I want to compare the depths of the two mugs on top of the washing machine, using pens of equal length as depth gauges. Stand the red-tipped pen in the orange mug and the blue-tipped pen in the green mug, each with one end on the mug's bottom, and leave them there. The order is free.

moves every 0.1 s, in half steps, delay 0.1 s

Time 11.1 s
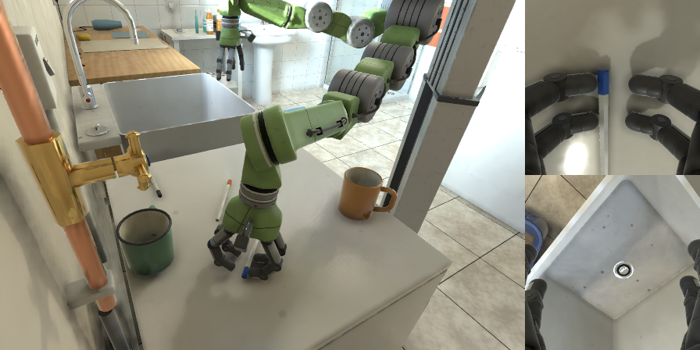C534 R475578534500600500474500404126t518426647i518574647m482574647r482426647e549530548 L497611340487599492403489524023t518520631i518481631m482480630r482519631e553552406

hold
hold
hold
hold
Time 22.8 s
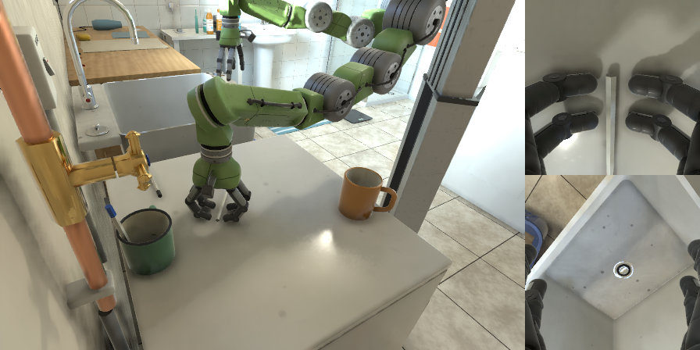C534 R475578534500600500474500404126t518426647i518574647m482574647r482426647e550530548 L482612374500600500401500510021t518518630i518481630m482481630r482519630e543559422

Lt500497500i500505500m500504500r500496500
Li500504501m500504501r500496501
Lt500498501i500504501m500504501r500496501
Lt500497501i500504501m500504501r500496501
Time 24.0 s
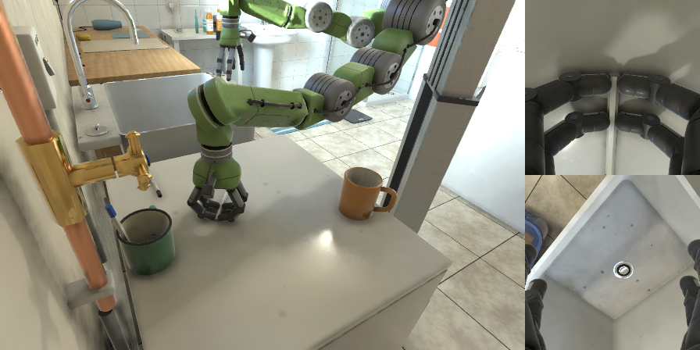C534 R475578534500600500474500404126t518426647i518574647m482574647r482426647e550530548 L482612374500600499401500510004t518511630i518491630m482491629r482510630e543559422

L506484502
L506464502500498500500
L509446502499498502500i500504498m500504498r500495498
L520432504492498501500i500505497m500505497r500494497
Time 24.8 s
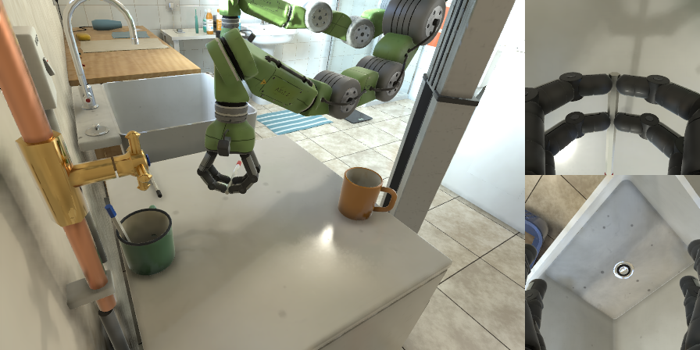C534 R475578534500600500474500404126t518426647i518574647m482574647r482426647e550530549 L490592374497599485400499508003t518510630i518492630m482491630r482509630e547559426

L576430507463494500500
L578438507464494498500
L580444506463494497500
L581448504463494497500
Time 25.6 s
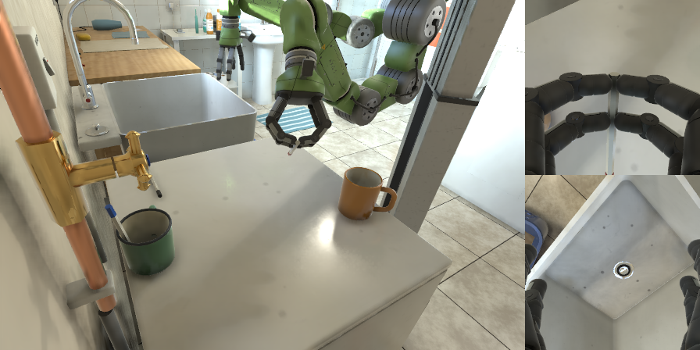C534 R475578534500600500474500404126t518426647i518574647m482574647r482426647e549530548 L522567374498576436400498501002t518510630i518492630m482491630r482509630e568571445

L580462503463494497500
L580466503462494498500
L578470504460494497500
L575472505461494496500
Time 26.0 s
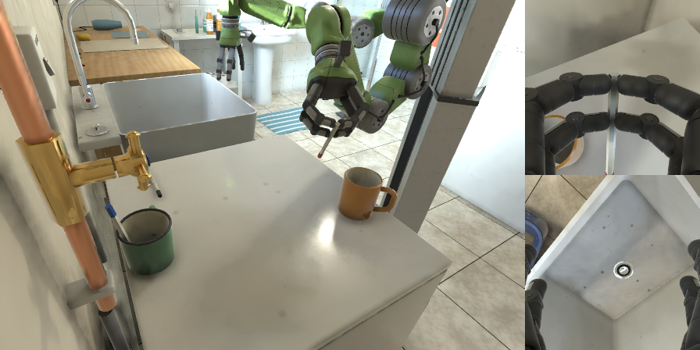C534 R475578534500600500474500404126t518426647i518574647m482574647r482426647e549530548 L538559374501556417400498498002t518510630i518492630m482491630r482509630e579580453

L571474503461492496500
L565480504463492497500
L558486503463494497500
L547490504467496498500
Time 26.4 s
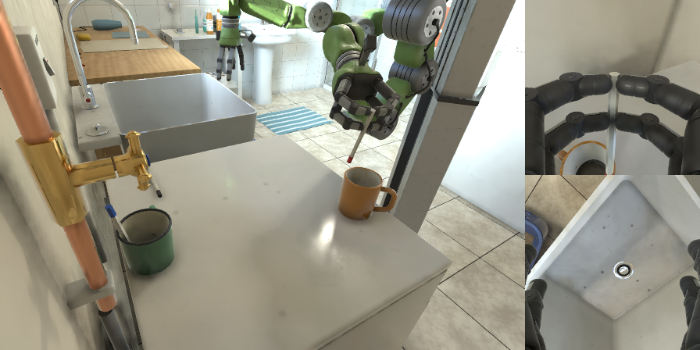C534 R475578534500600500474500404126t518426647i518574647m482574647r482426647e549530548 L552554374505532405400499494002t518510630i518492630m482491630r482509630e591589462

L536496502473496498500
L524502503480496499500
L516508500486498498500
L507506501
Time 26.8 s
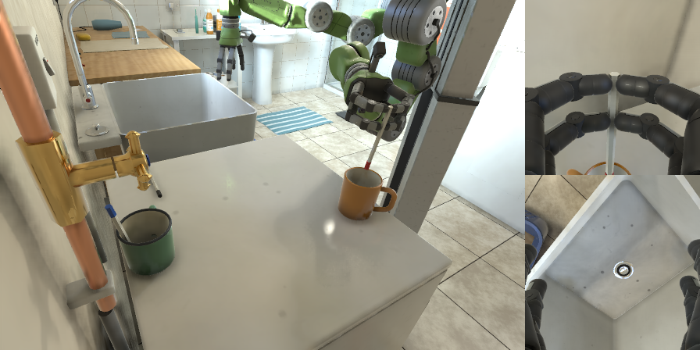C534 R475578534500600500474500404126t518426647i518574647m482574647r482426647e549530548 L559553374508515401400499492002t518510630i518492630m482491630r482509630e601594469

L504502501
hold
hold
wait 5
L502514501
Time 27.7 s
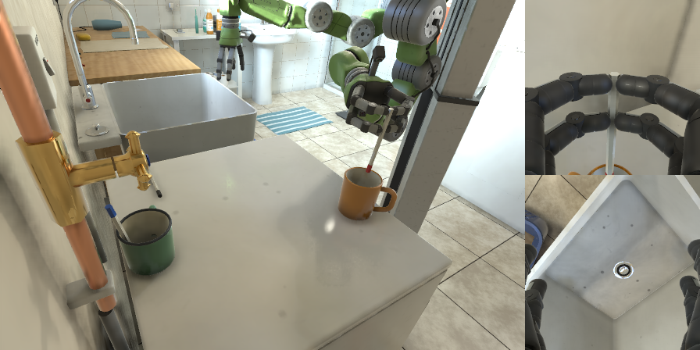C534 R475578534500600500474500404126t518426647i518574647m482574647r482426647e549530548 L559554374508513401400499492002t518510630i518492630m482491630r482509630e603595470

L502532501
L502548501
L503556500
L503564497
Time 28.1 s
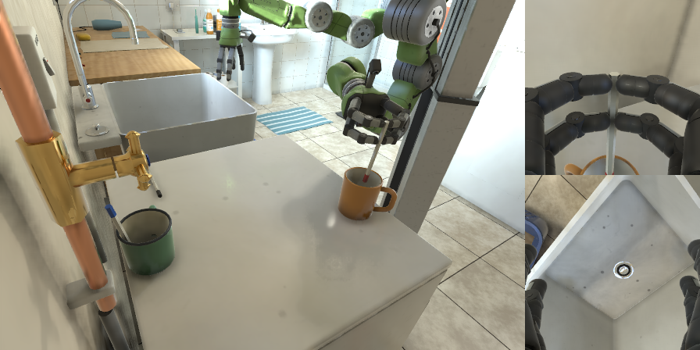C534 R475578534500600500474500404126t518426647i518574647m482574647r482426647e549530548 L559561374508513401400499492002t518510630i518492630m482491630r482509630e606596472

L504566495
L502560494
L504548495
L504534495
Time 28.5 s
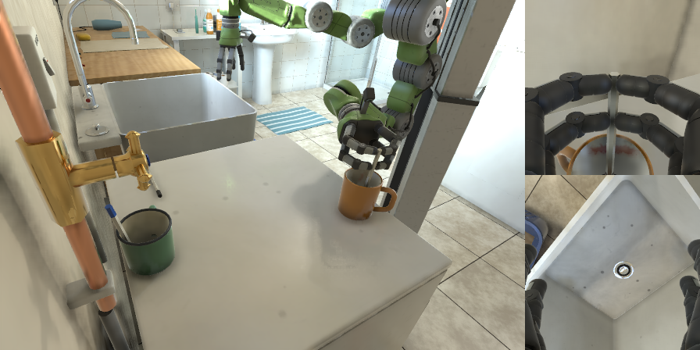C534 R475578534500600500474500404126t518426647i518574647m482574647r482426647e549530548 L559575373508513401400499492002t518510630i518492630m482491630r482509630e611597476

L504524498t500497499m500508495r500491495
L503516500
L503512500
hold
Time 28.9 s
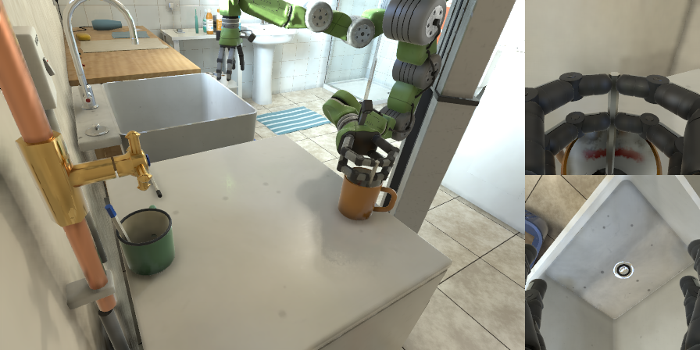C534 R475578534500600500474500404126t518426647i518574647m482574647r482426647e549530548 L559580372508513401400499492002t518510630i518492630m482491630r482509630e613598477

hold
hold
Lt500499499i500504498m500504497r500495497
Lt500501500i500501500m500501500r500499500
L502498501i500499500m500499500r500501500
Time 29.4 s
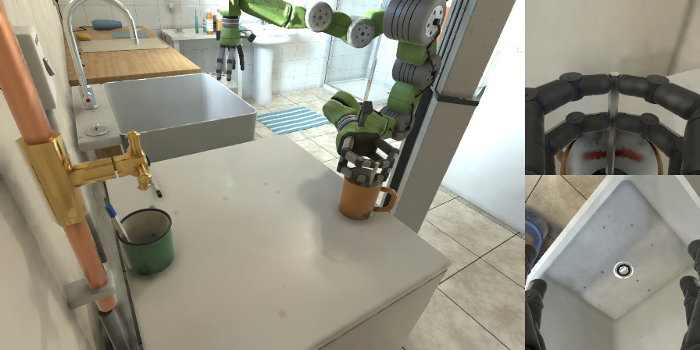C534 R475578534500600500474500404126t518426647i518574647m482574647r482426647e549530548 L559580372508513401400499492002t518510630i518492630m482491630r482510630e613598477

Lt500502500i500498500m500498500r500502500
Lt500502500i500497500m500497500r500503500
Lt500503500i500496500m500496500r500503500
L503494508t500508500i500490500m500491500r500508500
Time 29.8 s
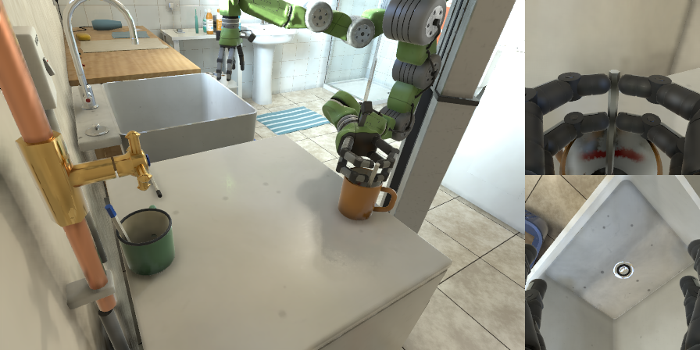C534 R475578534500600500474500404126t518426647i518574647m482574647r482426647e549530548 L559580372508513401400499492006t518512630i518490630m482490630r482511630e613598477

L501492517t500513500i500486500m500486500r500513500
L500486527t500517501i500482500m500483500r500517500
L498482536t500516505i500482506m500482506r500518506
L498476548
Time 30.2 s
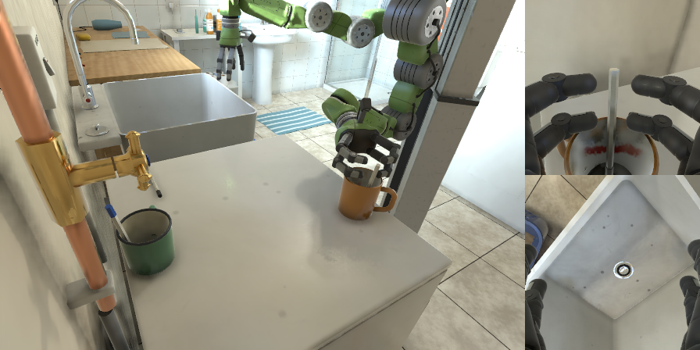C534 R475578534500600500474500404126t518426647i518574647m482574647r482426647e549530548 L559579375508513401400499492032t518524630i518477630m482477630r482523630e614597478

L497472556
L496464563i500497501
L496456565r500501500
L496456560
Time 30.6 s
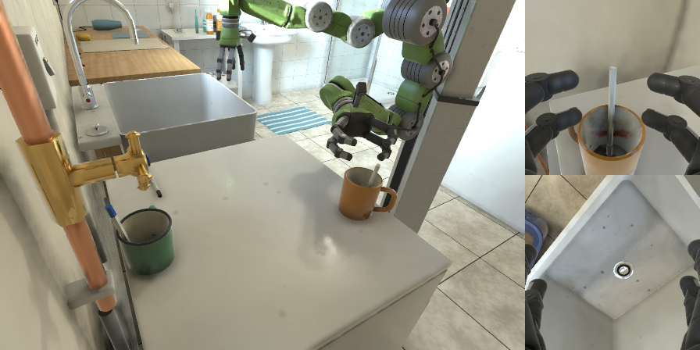C534 R475578534500600500474500404126t518426647i518574647m482574647r482426647e549530548 L558573386507513401400499492055t518535635i518465636m482465636r482535636e619595476

L498462551
L499468541t500501501
L499472531
L501484517
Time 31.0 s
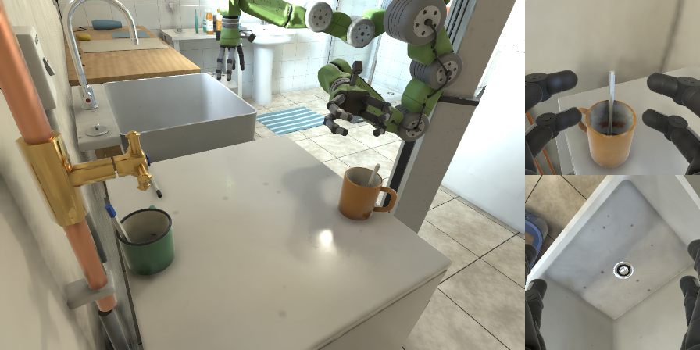C534 R475578534500600500474500404126t518426647i518574647m482574647r482426647e549530548 L557565397507513401400499492055t518535635i518464636m482465636r482536636e619594471

L502494507
hold
hold
hold
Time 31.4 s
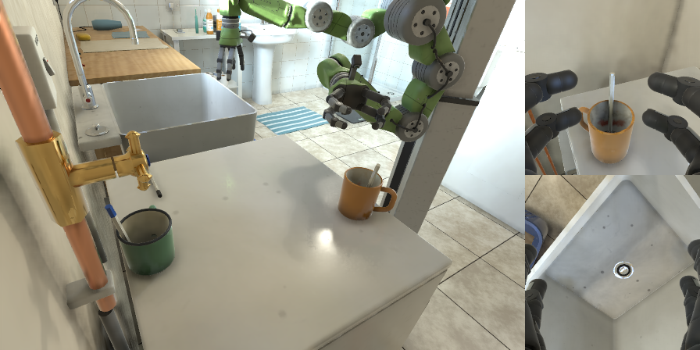C534 R475578534500600500474500404126t518426647i518574647m482574647r482426647e549530548 L557563399508513401400499492056t518536636i518464636m482465636r482536636e619594470

hold
hold
hold
hold
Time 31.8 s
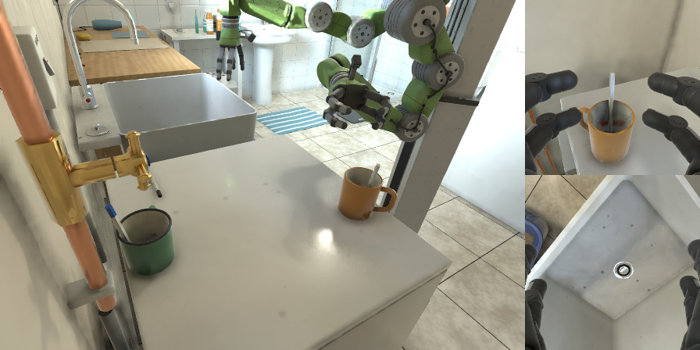C534 R475578534500600500474500404126t518426647i518574647m482574647r482426647e549530548 L557563399508513401400499492056t518536636i518464636m482465636r482536636e619594470

hold
hold
hold
hold
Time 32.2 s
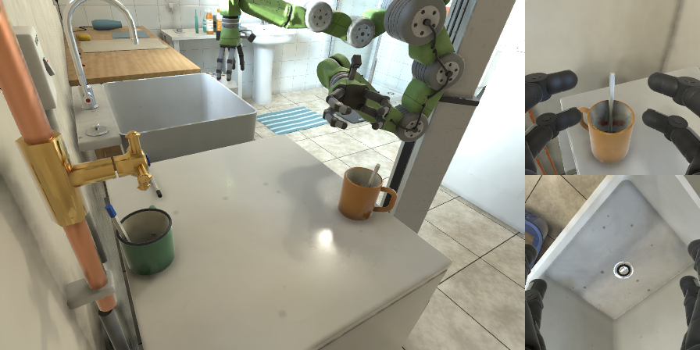C534 R475578534500600500474500404126t518426647i518574647m482574647r482426647e549530548 L557563399508513401400499492056t518536636i518464636m482465636r482536636e619594470

done
